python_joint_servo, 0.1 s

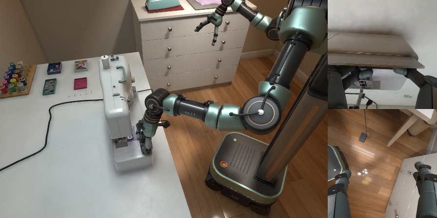R joints 10 16 105 33 -93 26, 532 -247 904, 33 28 -90, 91 -34 23, 126, tips 0 -75 146, 12 74 147, -12 74 147. L joints -6 52 87 39 -69 -44, 439 579 821, 22 22 -95, -71 71 0, 36, tips 0 28 130, 12 -26 131, -12 -25 130. Torso joints 756. Camera 99 972 1540, 36 -60 -71, -86 -52 0
right.servo_j([0.183, 0.287, 1.835, 0.569, -1.631, 0.456])
right.gripper.move(0.126)
right.move_thumb(0.000, -0.075, 0.146)
right.move_index(0.012, 0.074, 0.147)
right.move_middle(-0.012, 0.074, 0.147)
left.servo_j([-0.109, 0.911, 1.521, 0.687, -1.206, -0.766])
left.gripper.move(0.036)
left.move_thumb(0.000, 0.028, 0.130)
left.move_index(0.012, -0.026, 0.131)
left.move_middle(-0.012, -0.025, 0.130)
torso.move(0.756)

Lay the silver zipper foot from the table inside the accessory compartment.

left.servo_j([-0.115, 0.918, 1.529, 0.692, -1.207, -0.760])
left.gripper.move(0.037)
left.move_thumb(0.000, 0.027, 0.130)
left.move_middle(-0.012, -0.027, 0.131)
